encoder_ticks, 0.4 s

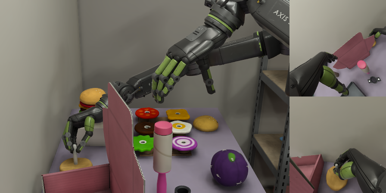R joints 69 29 -79 51 -103 19 -130, 745 -167 93, 30 63 -72, 95 -29 13, 3, tips 16 38 124, 21 56 125, 4 56 125, -12 51 122, -28 53 109. L joints 100 32 -70 97 68 -97 60, 533 114 351, 0 0 -100, -100 0 0, 96, tips 15 12 123, 21 -106 124, 4 -106 125, -13 -107 122, -28 -104 102. Torso joints 411. Base. Camera 793 759 611, -24 -90 -37, -97 26 1
2833,2379,1155,2628,879,2260,564,3,16,38,124,21,56,125,4,56,125,-12,51,122,-28,53,109,3188,2413,1252,3155,2824,939,2729,96,15,12,123,21,-106,124,4,-106,125,-13,-107,122,-28,-104,102,411,0,0,2048

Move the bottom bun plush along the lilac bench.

2836,2403,1154,2658,867,2267,583,0,16,56,117,20,46,121,4,49,122,-12,51,122,-28,53,109,3188,2413,1252,3155,2824,940,2729,96,15,12,123,21,-106,124,4,-106,125,-13,-107,122,-28,-104,102,411,0,0,2048
